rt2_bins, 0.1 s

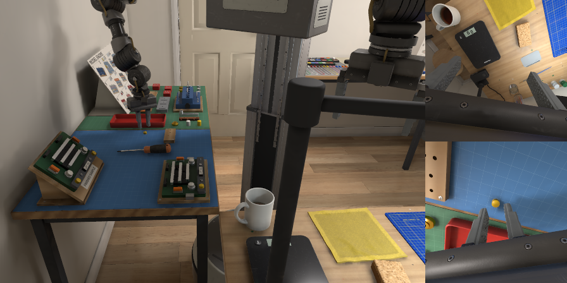R 210 -440 45, 0 0 -100, 94 -35 0, 27. L 398 412 363, 0 0 -100, 0 100 0, 110. Camera 998 479 590, -72 -51 -47, -59 81 2

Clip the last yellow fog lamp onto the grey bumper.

0 128 129 122 128 128 128 193 128 128 128 128 128 128 0
